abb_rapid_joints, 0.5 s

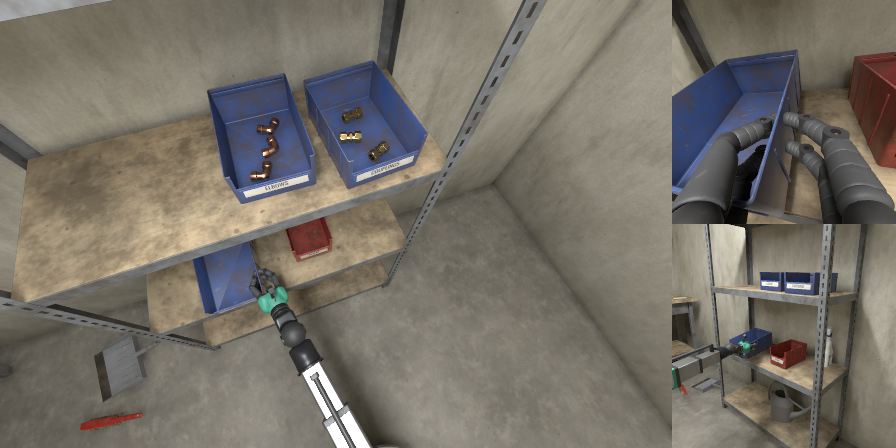R joints -57 105 108 9 -14 89, 543 790 106, 49 84 -25, 84 -53 -13, 0, tips 18 -7 146, 18 5 146, -18 6 146, -18 -6 146. Torso joints 436. Camera 380 419 1097, 41 20 -89, 42 -91 -1
MoveAbsJ [-57.5,104.8,107.6,8.8,-14.4,88.5], vmax, fine, tool0;
g_MoveTo 0.0;
Set_thumb [18.5,-7.3,145.9];
Set_index [18.4,5.3,145.7];
Set_middle [-18.4,6.4,145.8];
Set_ring [-18.4,-6.1,145.7];
Set_torso [435.7];

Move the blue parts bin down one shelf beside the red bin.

MoveAbsJ [-53.6,140.8,143.5,20.6,-18.4,77.6], vmax, fine, tool0;
Set_thumb [18.7,21.5,126.0];
Set_index [17.4,-25.9,125.5];
Set_middle [-19.4,-27.7,124.7];
Set_ring [-19.4,28.6,121.7];
